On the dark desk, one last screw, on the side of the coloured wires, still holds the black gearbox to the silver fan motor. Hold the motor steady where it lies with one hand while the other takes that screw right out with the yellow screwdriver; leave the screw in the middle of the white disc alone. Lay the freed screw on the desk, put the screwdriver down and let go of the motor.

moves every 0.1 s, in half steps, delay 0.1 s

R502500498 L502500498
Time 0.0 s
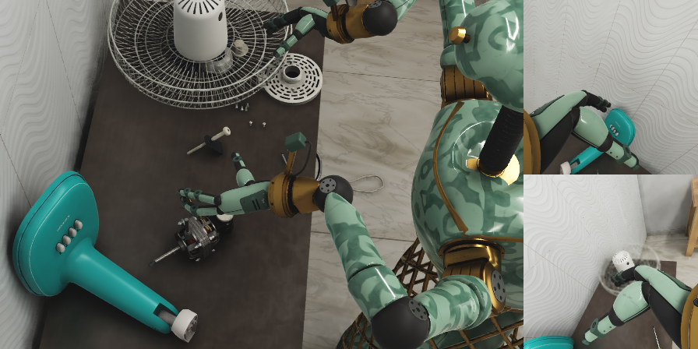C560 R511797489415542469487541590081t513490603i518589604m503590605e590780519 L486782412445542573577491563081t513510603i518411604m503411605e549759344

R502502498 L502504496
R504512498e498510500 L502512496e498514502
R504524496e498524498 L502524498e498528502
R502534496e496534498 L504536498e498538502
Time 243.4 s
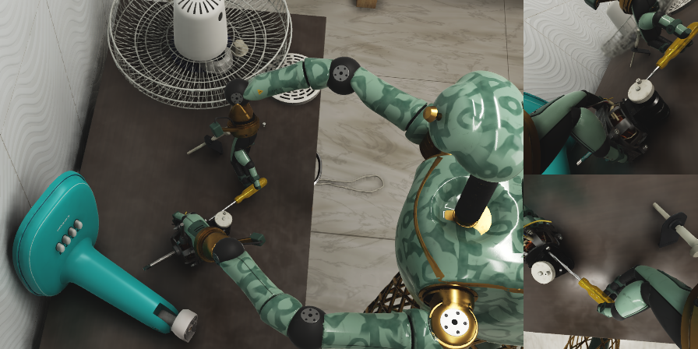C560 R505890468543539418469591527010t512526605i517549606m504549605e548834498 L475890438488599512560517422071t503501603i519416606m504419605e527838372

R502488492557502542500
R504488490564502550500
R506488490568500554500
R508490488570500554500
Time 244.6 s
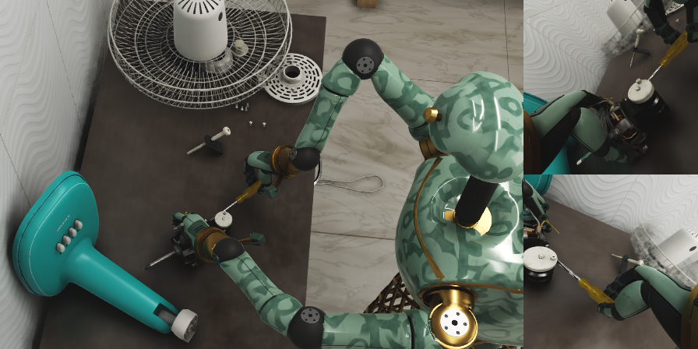C560 R506889468496598480435513575011t512526605i517549606m504550605e553805487 L475890438488599512560517422071t503501603i519416606m504419605e527838372

R494502504451498466500
R498504504453498466500
R500506504457498467500
R500508502459498469500
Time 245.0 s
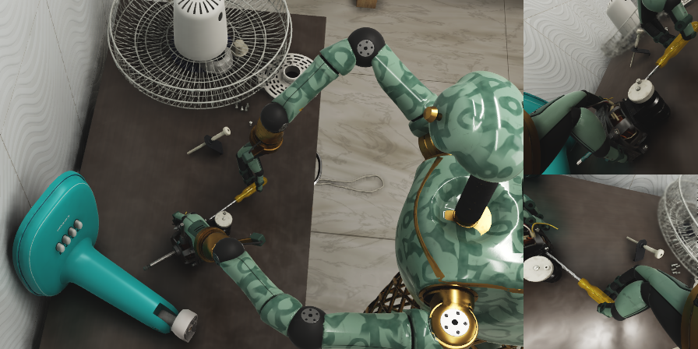C560 R505889468521581445444556561011t512526605i517549606m504550605e555815500 L475890438488599512560517422071t503501603i519416606m504419605e527838372

R500508500461498471500
R500506500463498473500
R500504500467500475500
R500504498471500479500
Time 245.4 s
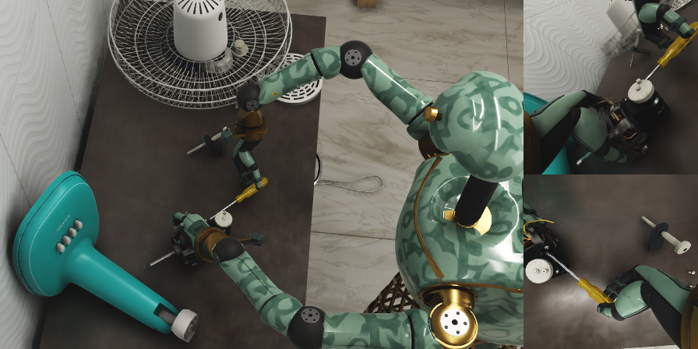C560 R505889469538554425460583539011t512526605i517549606m504550605e551828501 L475890438488599512560517422071t503501603i519416606m504419605e527838372

R500502498480500487500t504518494
R502502498
hold
hold
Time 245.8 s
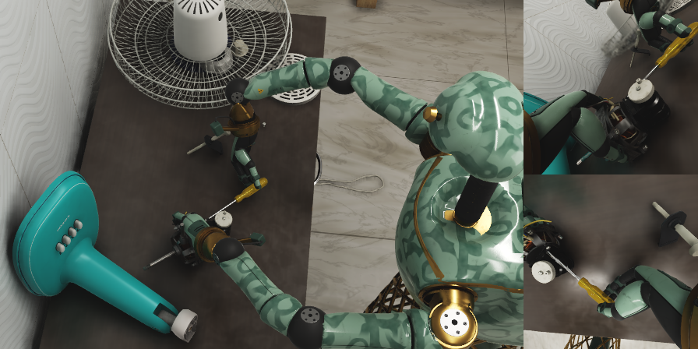C560 R505889468543538418469592526011t513526605i518549606m504550605e548835498 L475890438488599512560517422071t503501603i519416606m504419605e527838372

hold
hold
R508500502
R516500509502504500500
R529500517506506500500
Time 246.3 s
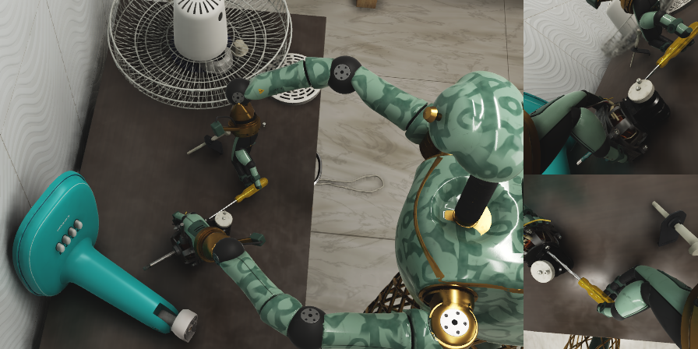C560 R506890469542538418469591526011t513526605i518549606m504550605e548834499 L475890438488599512560517422071t503501603i519416606m504419605e527838372

R541502521508506502500
R545504521508506502500
R546504515508506502500
R538506495506504502500
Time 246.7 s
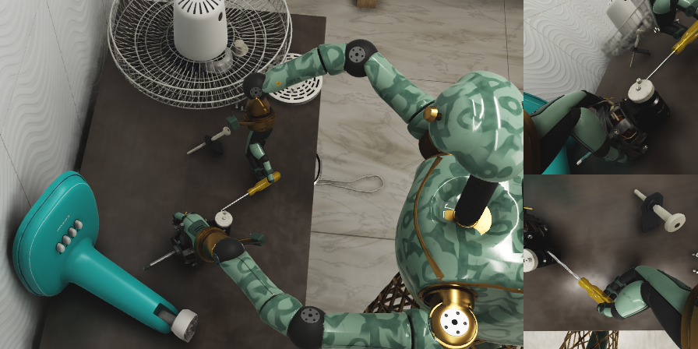C560 R513890473538543418470590532011t513526605i518549606m504550605e557831507 L475890438488599512560517422071t503501603i519416606m504419605e527838372

R529508477504504502500
R519508471502504500500
R515506476
R508504486
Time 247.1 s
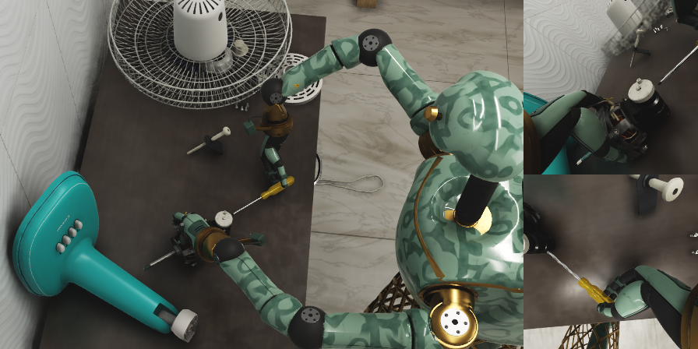C560 R519892470534546418470588536011t513526605i518549606m504550605e562829510 L475890438488599512560517422071t503501603i519416606m504419605e527838372

hold
hold
hold
hold
R498500496
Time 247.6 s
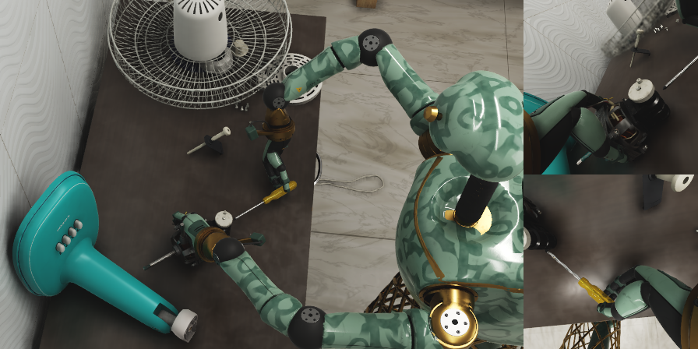C560 R520893469534546418470588536011t513526605i518549606m504550605e562829511 L475890438488599512560517422071t503501603i519416606m504419605e527838372

R494500492
R492498492
R494498494500502500500
R496498496
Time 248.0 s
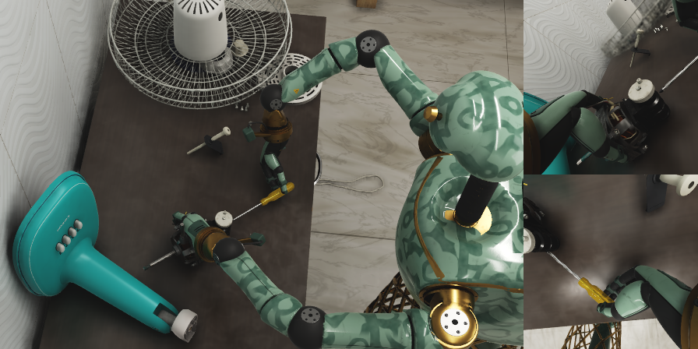C560 R519892468534545418470588536011t513526605i518549606m504550605e561829510 L475890438488599512560517422071t503501603i519416606m504419605e527838372

R496498496
R496498496
R498498496
R498498496
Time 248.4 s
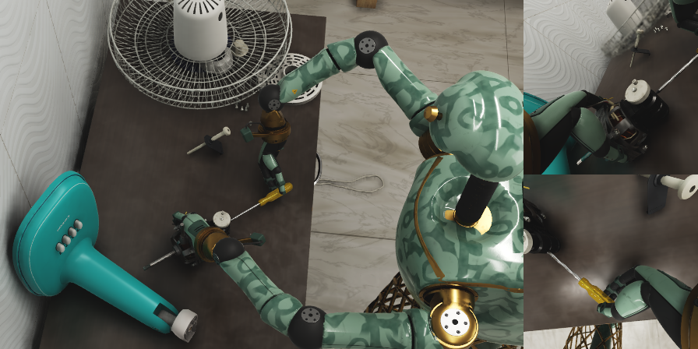C560 R518892467534545418470588536011t513526605i517549606m504550605e560829509 L475890438488599512560517422071t503501603i519416606m504419605e527838372

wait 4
R496498496
R494498494
R494498494
R492498492
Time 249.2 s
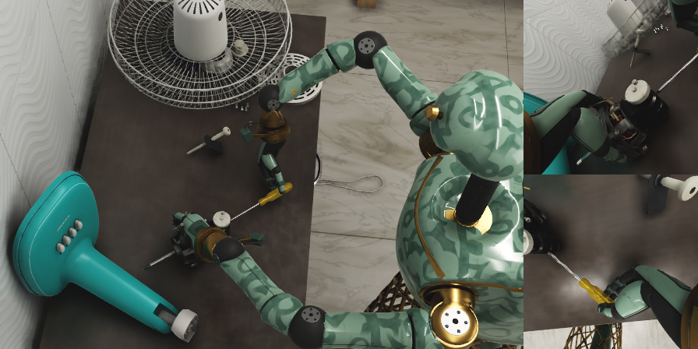C560 R517892467534545418471588537010t512526605i517549606m504550605e559828509 L475890438488599512560517422071t503500603i519416606m504419605e527838372

R492498492
R492496492t507518494
hold
hold
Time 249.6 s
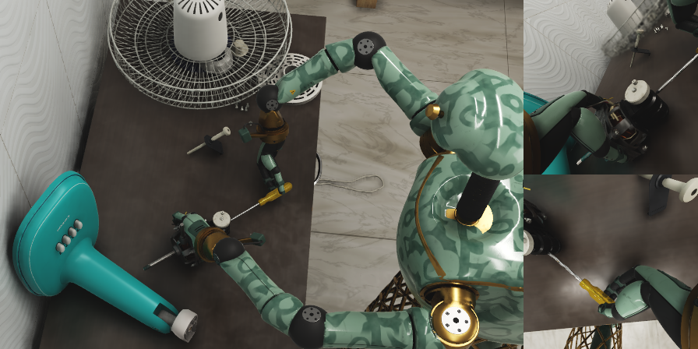C560 R517892467535545418471588537010t511526605i517549606m504550605e559829508 L475890438488599512560517422071t503500603i518416606m503419605e527838372

L506508502
hold
hold
R494498494 L506508500
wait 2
R496498494
R500498496
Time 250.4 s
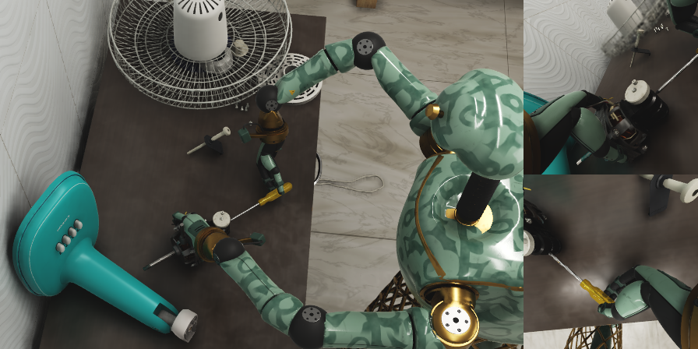C560 R517892467535545418471588537010t511526605i517549606m504550605e558828508 L475890438488599512560517422071t503500603i518416606m503419605e527838372

R502498498
R502498498
R504498500
R504498500
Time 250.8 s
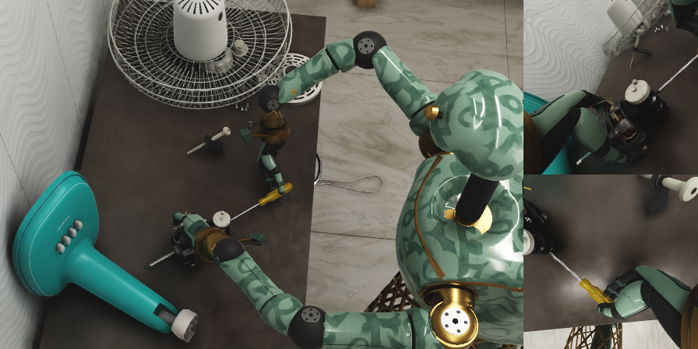C560 R517892467534545418470588536011t513526605i517549606m504550605e559828508 L475890438488599512560517422071t503500603i519416606m504419605e527838372

R506500502
R508500502
R508500502
hold
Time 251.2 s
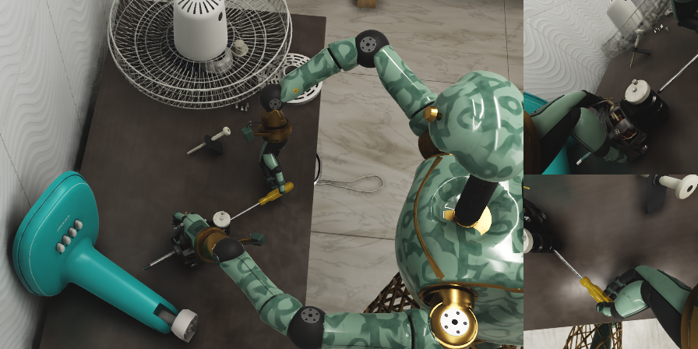C560 R518892467534545418470588536010t515526605i518549606m504549605e560828509 L475890438488599512560517422071t503500603i519416606m504419605e527838372

hold
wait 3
R502500500
hold
hold
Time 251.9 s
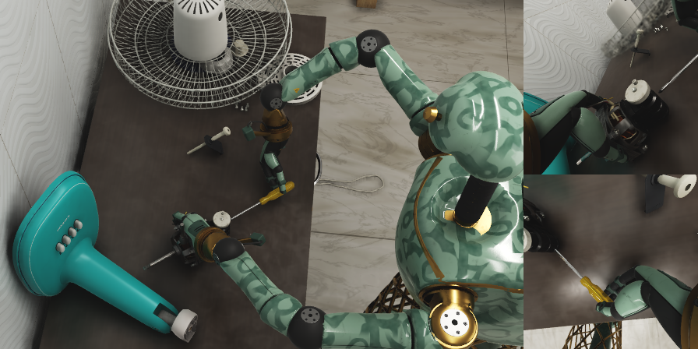C560 R519892468534545418470588536010t515526605i518549606m504549605e561828510 L475890438488599512560517422071t503501603i519416606m504419605e527838372

Rt502518493
hold
R502498506496498502500
R499496518492494502500
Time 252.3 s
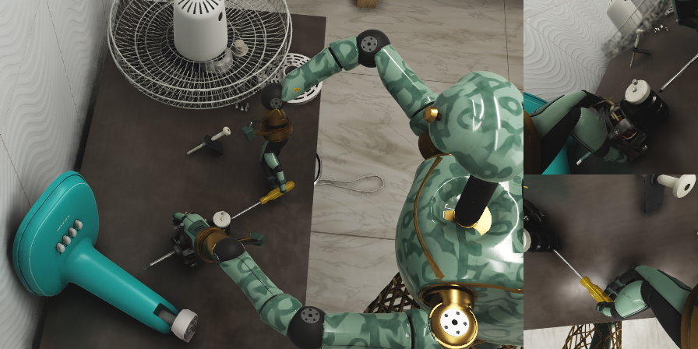C560 R519892468534545417470588536010t515526605i518549606m504549605e561828510 L475890438488599512560517422071t503501603i519416606m504419605e527838372

R489496528488492502500t501517494
R477496527484490501500
R470496513486490502500
R464498493490494502500
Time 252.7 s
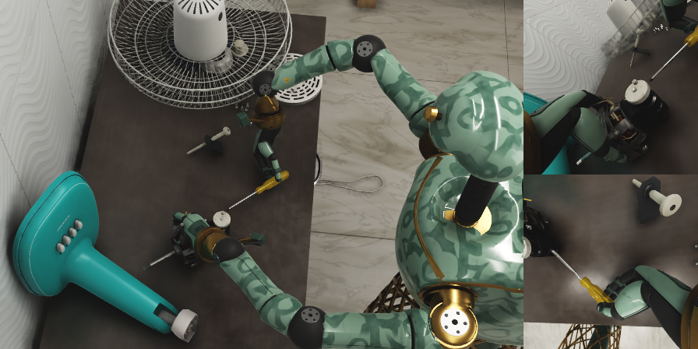C560 R515891474539537416467591525010t514526604i518549606m504549605e560832509 L475890438488599512560517422071t503501603i519416606m504419605e527838372

R465498479494496502500
R469498475498496502500
R477498479
R487498484
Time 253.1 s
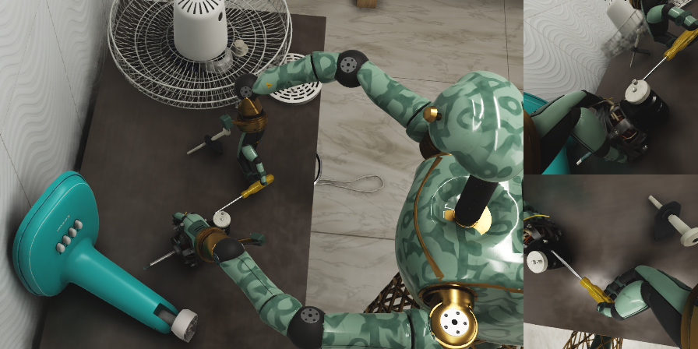C560 R507890470542534416465592520010t514526604i518549606m504549605e552836503 L475890438488599512560517422071t503501603i519416606m504419605e527838372

hold
hold
R502500498
hold
hold
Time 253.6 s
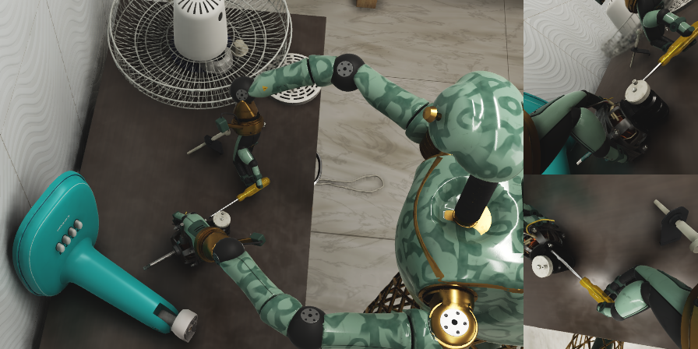C560 R506890469541534416465592520010t514526604i518549606m504549605e550836501 L475890438488599512560517422071t503501603i519416606m504419605e527838372

R502498496502500498500
R502498496504502496500
R504500496504504496500
R504500494504504496500
hold
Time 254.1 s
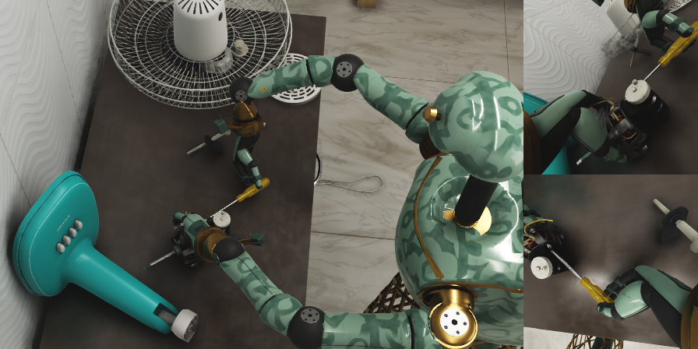C560 R506890468541535416468592523010t514526604i518549606m504549605e550835501 L475890438488599512560517422071t503501603i519416606m504419605e527838372

R502498498502502500500
hold
hold
hold
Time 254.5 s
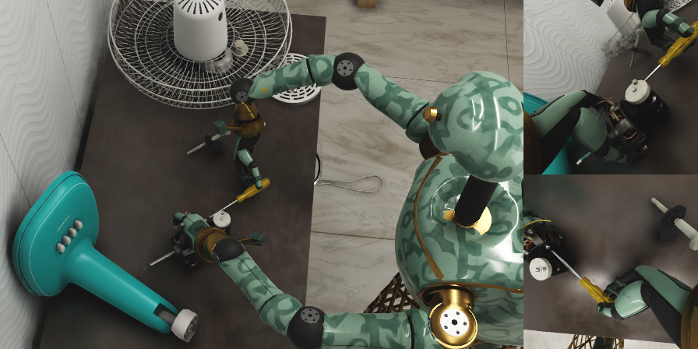C560 R506890468540536416469592525010t514526604i518549606m504549605e550835501 L475890438488599512560517422071t503501603i519416606m504419605e527838372

hold
R502498496t501517494
R500498496
R498500496
R498500496
R498500496
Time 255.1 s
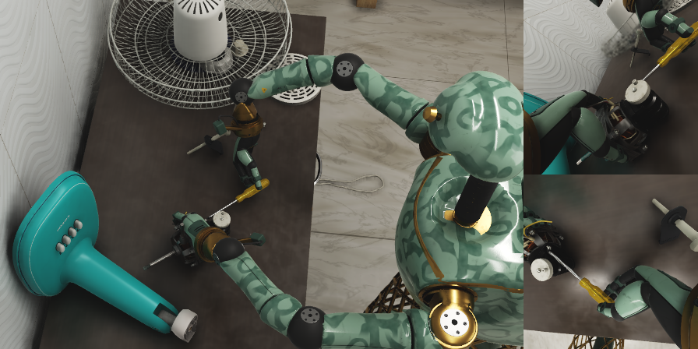C560 R505890468540536416469592525010t513527604i518549606m504550605e549835500 L475890438488599512560517422071t503501603i519416606m504419605e527838372

R500500496
hold
hold
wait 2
R508500500
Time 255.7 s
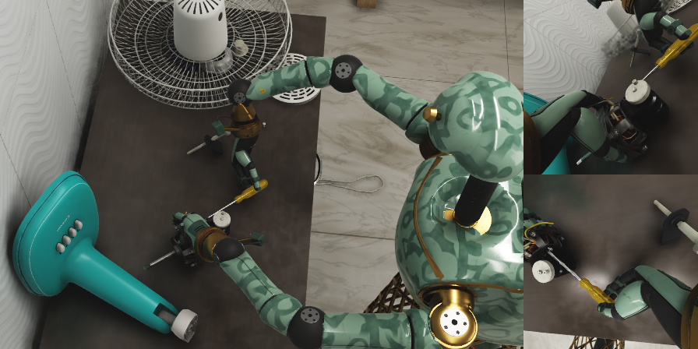C560 R505890467540536416469592525010t513527604i518549606m504550605e549835500 L475890438488599512560517422071t503501603i519416606m504419605e527838372

R510500502
R508500502502500498500
R504500500504500496500
R502498498506500496500
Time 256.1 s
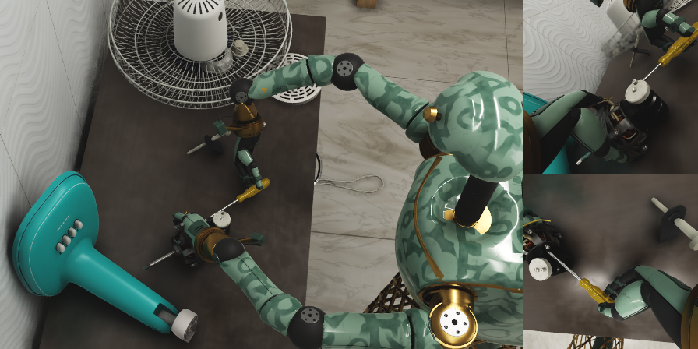C560 R506890468540537416470592525010t513527604i518549606m504550605e550835500 L475890438488599512560517422071t503501603i519416606m504419605e527838372

R502498498506502496500
hold
hold
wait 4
R500502498
